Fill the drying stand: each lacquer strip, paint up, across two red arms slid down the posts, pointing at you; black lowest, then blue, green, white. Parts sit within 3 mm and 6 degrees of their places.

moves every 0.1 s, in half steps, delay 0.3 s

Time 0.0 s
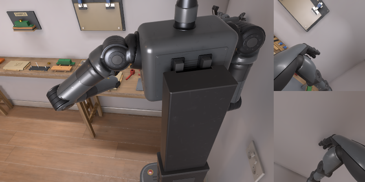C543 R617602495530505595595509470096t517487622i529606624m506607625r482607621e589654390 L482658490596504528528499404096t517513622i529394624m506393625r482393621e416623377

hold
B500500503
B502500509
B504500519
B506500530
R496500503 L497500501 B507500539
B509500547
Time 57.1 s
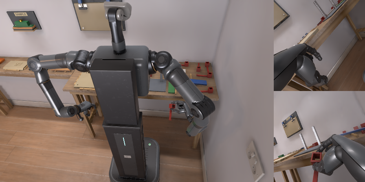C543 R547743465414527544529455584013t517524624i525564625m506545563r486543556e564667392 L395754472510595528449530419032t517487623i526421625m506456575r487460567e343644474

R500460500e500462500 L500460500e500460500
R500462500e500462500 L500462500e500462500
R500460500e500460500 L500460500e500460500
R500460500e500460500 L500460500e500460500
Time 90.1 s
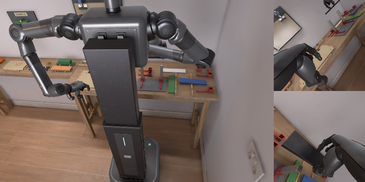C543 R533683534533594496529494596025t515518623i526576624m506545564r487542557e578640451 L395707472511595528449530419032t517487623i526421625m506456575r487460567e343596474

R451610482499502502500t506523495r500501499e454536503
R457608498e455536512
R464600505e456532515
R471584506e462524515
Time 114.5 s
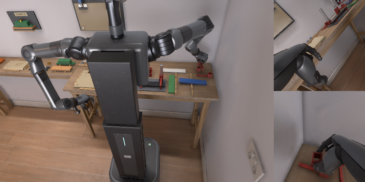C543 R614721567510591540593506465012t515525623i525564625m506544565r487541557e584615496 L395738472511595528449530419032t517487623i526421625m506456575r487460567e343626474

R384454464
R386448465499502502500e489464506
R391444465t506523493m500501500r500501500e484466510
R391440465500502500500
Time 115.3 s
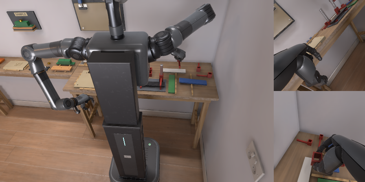C543 R565701551509591541593507463013t516525623i525564625m506545564r486543557e582599495 L395737472510595528449530419032t517487623i526421625m506456575r487460567e343626474

R383464463
R381472462499502502500e435500560
R381484462e424508564
R381492462500502500500e415518564
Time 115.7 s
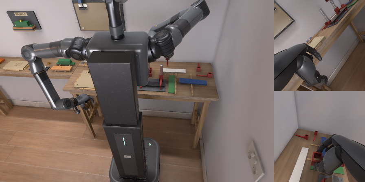C543 R540690543509591541592508461013t516525623i525564625m506545564r486543557e576596502 L395737472510595528449530419032t517487623i526421625m506456575r487460567e343626474

R385502462e413528559
R391508465501502503500t507522493e408528550
R410512471e421528536
R428512475e435526525
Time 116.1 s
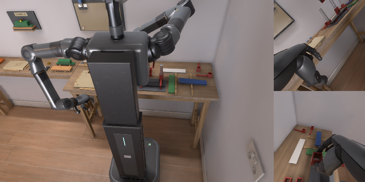C543 R514687534510591540591508460013t516525623i525564625m506545564r486543557e560597515 L395738472510595528449530419032t517487623i526421625m506456575r487460567e343627474

R449510483e447508515
R467506489e455488508
R485502495e472486503
hold
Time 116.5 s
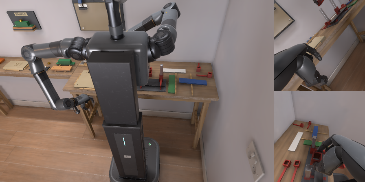C543 R496689528509591541591509459013t518525623i525565625m506545564r486543557e542604524 L395738472511595528449530419032t517487623i526421625m506456575r487460567e343626474

hold
Rt503522493
hold
hold
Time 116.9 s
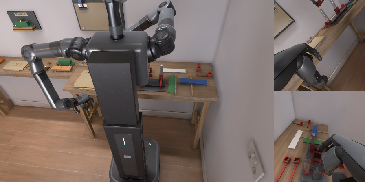C543 R492690527509591541591509459013t518525623i525565625m506545564r486543557e536602525 L395738472511595528449530419032t517487623i526421625m506456575r487460567e343626474

R500502509496498498500
R503504521495496497500
R506508529493494497500
R505512531494492495500
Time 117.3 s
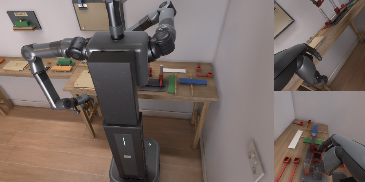C543 R493690528509591540591509460013t517525623i525565625m506545564r486543557e536602525 L395737472511595528449530419032t517487623i526421625m506456575r487460567e343626474

R504518520495494496500
R501522507
R499520502
R500514500
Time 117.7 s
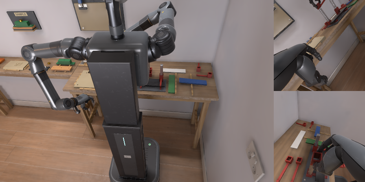C543 R494692534510593536593504464013t517525623i525565625m506545564r486543557e536602525 L395737472510595528449530419032t517487623i526421625m506456575r487460567e343626474

R500508500
hold
R501500498
hold
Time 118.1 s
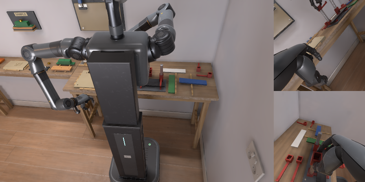C543 R494696534510593536593504464013t517525623i525565625m506545564r486543557e535605526 L395738472511595528449530419032t517487623i526421625m506456575r487460567e343626474

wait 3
R501498498
hold
hold
R501512498
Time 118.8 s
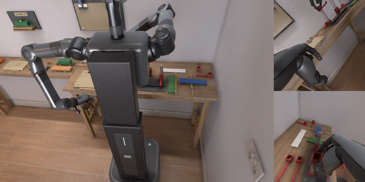C543 R494696534510593536593504464013t517525623i525565625m506545564r486543557e535605526 L395738472511595528449530419032t517487623i526421625m506456575r487460567e343626474

R500526500
R500544500
R500558500
R501566498
R501568498
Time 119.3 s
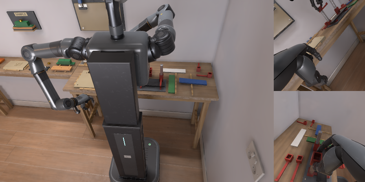C543 R494699534510593536593504464013t518525623i525565625m506545564r486543557e534607526 L395737472511595528449530419032t517487623i526421625m506456575r487460567e343626474

R501564498
R501556498
R499544497
R501534498
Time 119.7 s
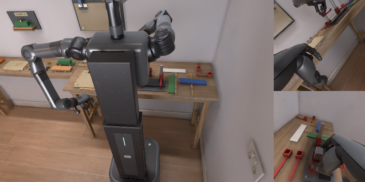C543 R494712534511593536593504464013t517525623i525565625m506545564r486543557e531616527 L395738472511595528449530419032t517487623i526421625m506456575r487460567e343626474

R501524498
R499516497
hold
R501502498
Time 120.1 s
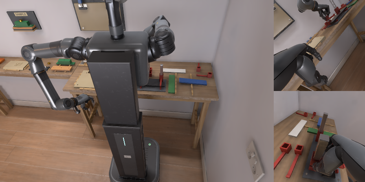C543 R494723534511593536593504464013t518525623i525565625m506545564r486543557e528623526 L395737472511595528449530419032t517487623i526421625m506456575r487460567e343626474

hold
hold
Rt501512498i499489497
R500502500t499500500i500499500
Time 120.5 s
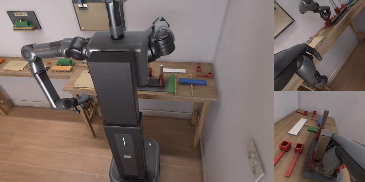C543 R494725534510593536593504464013t518525623i525564625m506545564r486543557e527625526 L395738472511595528449530419032t517487623i526421625m506456575r487460567e343626474

Rt500499500i500501500
Rt500499500i500501500
Rt500498500i500502500
R500500500t500498500i500502500
Rt500492500i501510500m500499504r500499504
R501496498t500488500i501514500m500500506r500498506
R498484495t500484500i502517500m500500506r500498507
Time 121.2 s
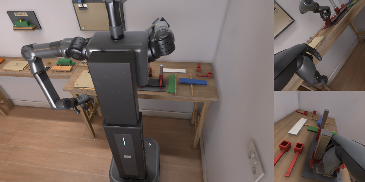C543 R494725534510593536593504464017t517522623i525567625m506545564r486543557e527625526 L395738472511595528449530419032t517487623i526421625m506456575r487460567e343626474

R496468489t500483500i502517500m500500506r500499505
R496448480i501512500m500500505r500500504
R504436469497504501500m500499504
R534448452497518501500m500500502
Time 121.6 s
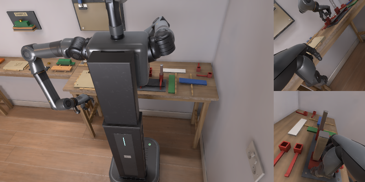C543 R493723533510593536593504464039t517508624i527584625m506544570r487540563e528624526 L395737472511595528449530419032t517487623i526421625m506456575r487460567e343626474

R566470438497534501500m500500501r500500501
R588492435495542502500
R597508439495546502500
R601518448496548503500
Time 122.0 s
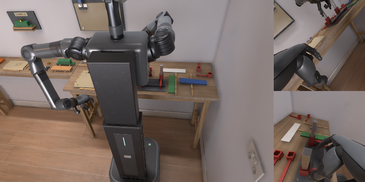C543 R498712525512593534590504456053t517499623i528593625m506544574r487541566e533616526 L395738472511595528449530419032t517487623i526421625m506456575r487460567e343626474

R604520456496548503500
R606522466496546503500
R608524477496546503500
R612524488498546504500
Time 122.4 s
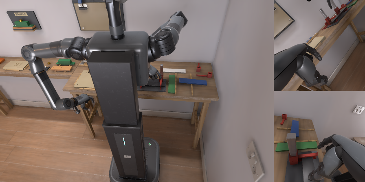C543 R519713512521594526569505428053t517499623i528593625m506544575r487541567e553616521 L395737472511595528449530419032t517487623i526421625m506456575r487460567e343626474

R613524500498546504500
R613522508498546504500
R612518519499546502500
R612512530498546504500
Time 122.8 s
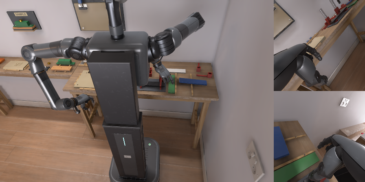C543 R543719508525595516540505409053t517499623i528593625m506544575r487541567e574614507 L395737472511595528449530419032t517487623i526421625m506456575r487460567e343626474

R609510535500546504500
R603508539500542504500e518504471
R592504539500538504500e509508486
R576502535500532504500e502508496
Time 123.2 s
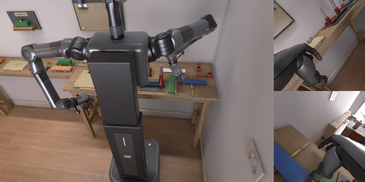C543 R568722512526596506506505400053t517499623i528593625m506544575r487541567e586612492 L395737472511595528449530419032t517487623i526421625m506456575r487460567e343626474

R557502529501524503500e499512502
R540498523502518501500e500512500 Le500500500
R527498513500512500500
R515500507
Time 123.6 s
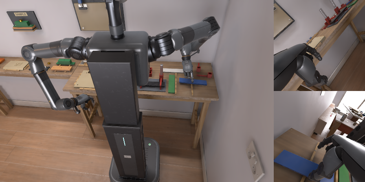C543 R587723520523597499478504402053t517499623i528593625m506544575r487541567e589614488 L395738472511595528449530419032t517487623i526421625m506456575r487460567e343627474

R504502502
hold
hold
hold
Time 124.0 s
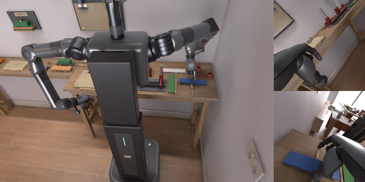C543 R592723522522597497471504404053t517499623i528593625m506544575r487541567e589616489 L395737472511595528449530419032t517487623i526421625m506456575r487460567e343627474

hold
L500498500
L500494500
R500502500e497496505 L500488500e500488500
Re496494509 L500482500e500482500
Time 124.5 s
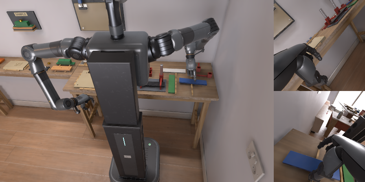C543 R592723522523597498471504404053t517499623i528593625m506544575r487541567e589616489 L395737472511595528449530419032t517487623i526421625m506456575r487460567e343626474

Re494492508 L500476500e500476500
Re494492508 L500472500e500472500
Re492490512 L500466500e500466500
Re490490511 L500464500e500464500
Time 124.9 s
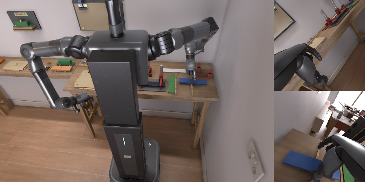C543 R592723522523597497471504404053t517499623i528593625m506544575r487541567e588615490 L395734472511595528449530419032t517487623i526421625m506456575r487460567e343622474

Re490490511 L500460500e500460500
Re490490511 L501460498e500460500
Re489492508 L501458498e500458500
Re489490508 L500458500e500458500
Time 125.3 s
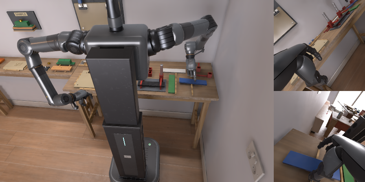C543 R592723523523597497471504404053t517499623i528593625m506544575r487541567e586613492 L395726472510595528449530419032t517487623i526421625m506456575r487460567e343616474

Re489492508 L500460500e500460500
Re489494506 L500464500e500464500
R500498500e486492507 L500466500e500466500
Re484492506 L500470500e501470503
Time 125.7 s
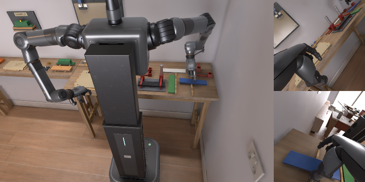C543 R592723522523597497471504404053t517499623i528593625m506544575r487541567e584611495 L395716472510595528449530419032t517487623i526421625m506456575r487460567e343605474

Re487494505 L500474500e501474503
R498500499e490496502 L500480500e500478500
Re495496502 L500484500e500484500
R500498500 L500490500
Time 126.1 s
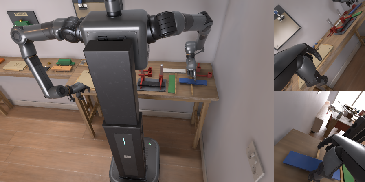C543 R592723522522597497471504404053t517499623i528593625m506544575r487541567e580609496 L395710472511595528449530419032t517487623i526421625m506456575r487460567e343599474

hold
hold
hold
R502520501499500502500t500505500i500497500
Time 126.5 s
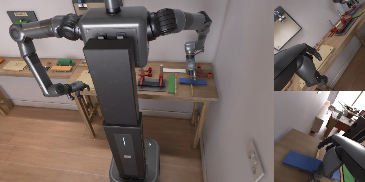C543 R592723522522597498471504404053t517499623i528593625m506544575r487541567e580609496 L395708472511595528449530419032t517487623i526421625m506456575r487460567e343597474

R505542503497502501500t500506500i500496500
R506552501t500506500
R508548502499500502500t500505500i500496500
R507538499t500505500i500496500
R505526498t500505500i500496500
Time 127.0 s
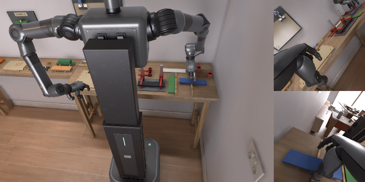C543 R592728523522598496471503404048t517502623i528590625m506544575r487541567e577614497 L395708472511595528449530419032t517487623i526421625m506456575r487460567e343597474

R503512499t500504500i500496500
Rt500504500i500496500
Ri500496500
Rt500503500i500495500
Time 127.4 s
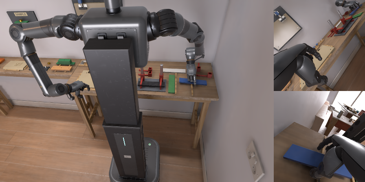C543 R594736523521598496470502405040t517508623i527586625m506544575r487541567e570625496 L395708472510595528449530419032t517487623i526421625m506456575r487460567e343597474

Ri500495500
Rt499503500i499495500
Rt499503500i499495500
Rt500504500i500494500
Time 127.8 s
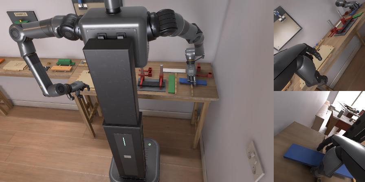C543 R594737523521598496471502404033t517512623i527580625m506544575r487541567e570625496 L395708472511595528449530419032t517487623i526421625m506456575r487460567e343597474

Rt500499500i500499500
Rt501508499i500491498m500500499r500500499
Rt502518498i499483496m500500497r500500497
Rt502525495i498477493
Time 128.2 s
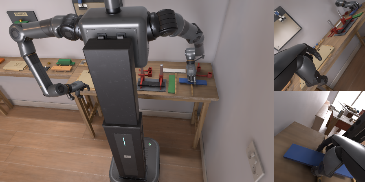C543 R594737522521598496470503404029t517514624i526575625m506544575r487541567e570625496 L395708472511595528449530419032t517487623i526421625m506456575r487460567e343597474

Ri498478494m500500497r500500497
Rt503525495i498476493m500500497r500500497
Rm500500497r500500497
Rt505524495m500500497r500500497
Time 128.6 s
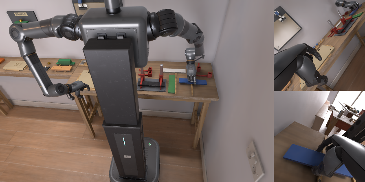C543 R594737523521598496470503404026t515516623i526574625m506544572r487541564e570625496 L395708472511595528449530419032t517487623i526421625m506456575r487460567e343597474

hold
Rm500500497r500501497
R499500502
hold
Rt505524495m500500497r500501498
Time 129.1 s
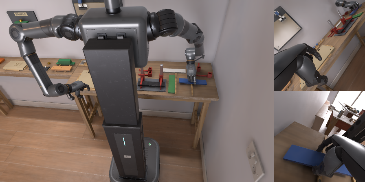C543 R594737523521598496470503404026t515516623i526574625m506544568r487541560e570625496 L395708472511595528449530419032t517487623i526421625m506456575r487460567e343597474

hold
hold
R500484500
R497466496500504500500
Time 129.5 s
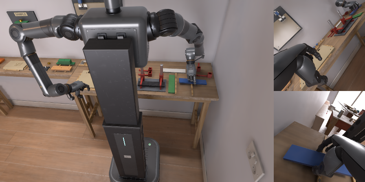C543 R594737523521598496470503404026t515516623i526574625m506544565r487542557e570625496 L395708472511595528449530419032t517487623i526421625m506456575r487460567e343597474

R490456484500516500500
R478452468500530500500
R467456452498544499500
R459466441498554499500
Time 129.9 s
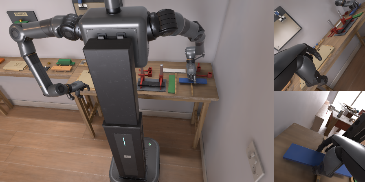C543 R593733523521598496469503405026t515516623i526574625m506544563r486542556e573621496 L395708472511595528449530419032t517487623i526421625m506456575r487460567e343597474

R454476437498560499500
R456482438500560500500
R455484439499562502500t506524495m500501500
R454486443499562502500
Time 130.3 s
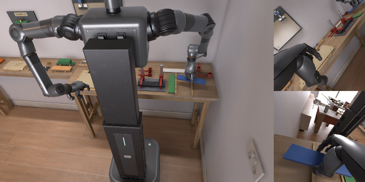C543 R587724513520597489443503418026t515516623i526574625m506544563r486542556e584609490 L395708472511595528449530419032t517487623i526421625m506456575r487460567e343597474

R450488446497560501500
R448490451497560501500
R443492456499562502500e517474449
R443492462500560500500
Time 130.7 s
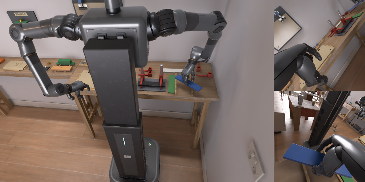C543 R576721498512597481410503456026t516516623i526574625m506545563r486542556e593601474 L395707472511595528449530419032t517487623i526421625m506456575r487460567e343597474

R439494469500560500500
R436496477499560502500
R431498488499560502500
R427500495500560500500
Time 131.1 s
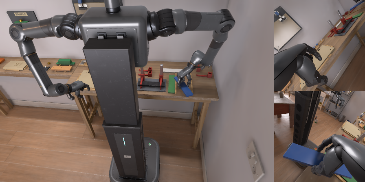C543 R565719490504597476400502494027t517516623i526574625m506545563r486542556e596597466 L395707472511595528449530419032t517487623i526421625m506456575r487460567e343597475

R429500506500558500500
R432500517502558501500
R439502522502554501500
R447502524500550500500
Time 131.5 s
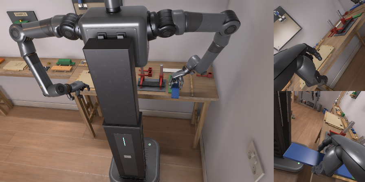C543 R548719487491597477410502543027t517516623i526574625m506545563r486542556e598596455 L395707472511595528449530419032t517487623i526421625m506456575r487460567e343597475

R448500531500552500500
R445500538502554501500
R448500544503558499500
R450500550503560499500
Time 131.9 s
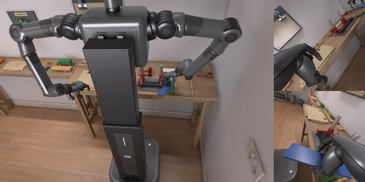C543 R536719492483597481430502572027t517516623i526574625m506545563r486542556e597602446 L395708472511595528449530419032t517487623i526421625m506456575r487460567e343597474

R452500551501560498500e400610398
R452500555501562498500e376614411
R456500557503560499500e365602435
R459500556503556499500e359590456
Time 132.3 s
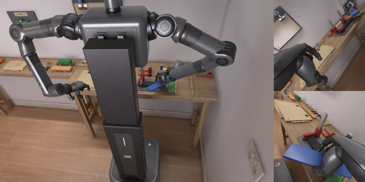C543 R524719501476596490465501594027t517516623i526574625m506545563r486542556e587620425 L395707472510595528449530419032t517487623i526421625m506456575r487460567e343597474

R463502547501548498500e368570476
R468500540501542498500e383552490
R475500530502532501500
R484502521502522501500
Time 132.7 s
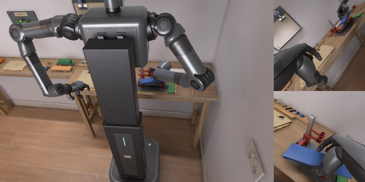C543 R514719513473596501508501600027t517516623i526574625m506545563r486542556e560641411 L395707472510595528449530419032t517487623i526421625m506456575r487460567e343597474

R490500513500512500500
hold
hold
hold
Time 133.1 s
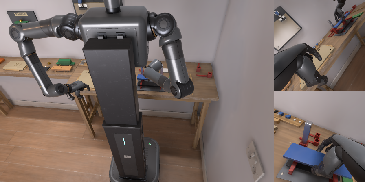C543 R508719520474596508532501595027t517516623i526574625m506545563r486542556e541650410 L395708472511595528449530419032t517487623i526421625m506456575r487460567e343597474

R503514499498498499500
R504526500496496498500
R504530500
R504526500498498499500
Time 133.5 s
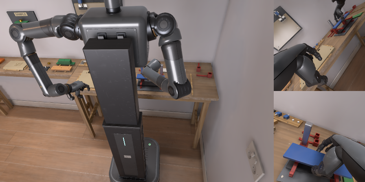C543 R508719520474596508534501594027t517516623i526574625m506545563r486542556e539650410 L395708472510595528449530419032t517487623i526421625m506456575r487460567e343597474

R503520499
R500514500
hold
R500502500
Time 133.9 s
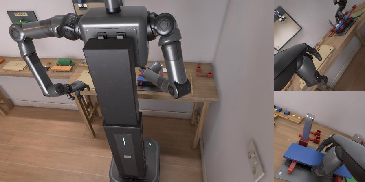C543 R509725520475597505532503595027t517516623i526574625m506545563r486542556e540651412 L395708472511595528449530419032t517487623i526421625m506456575r487460567e343597474

hold
hold
Rt502519497i498482496
R501504498t501506499i500494499
